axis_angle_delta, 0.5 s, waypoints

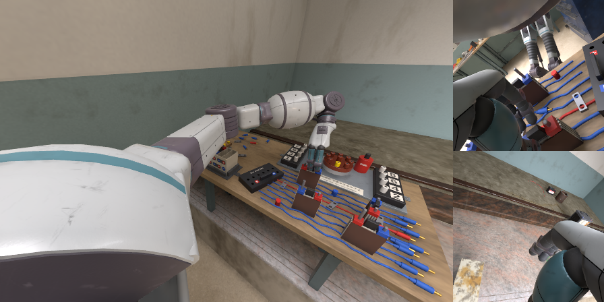R 805 -215 359, 0 0 -100, 100 -1 0, 119, tips 21 -14 152, 30 130 154, 6 130 155. L 714 447 116, 7 -17 -98, 78 63 -5, 24, tips 22 -36 153, 34 -80 155, 9 -80 155. Base. Head 70 31. Camera 193 85 495, 29 80 -52, 94 -34 0

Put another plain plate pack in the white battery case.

left position: 0.0 0.1 -0.2; rotation: 0.20 -0.94 0.28 0.2; gripper: 2.4; thumb: 0.0 0.0 0.0; index: 0.0 0.0 0.0; middle: 0.0 0.0 0.0
base: 0.0 0.0 0.0
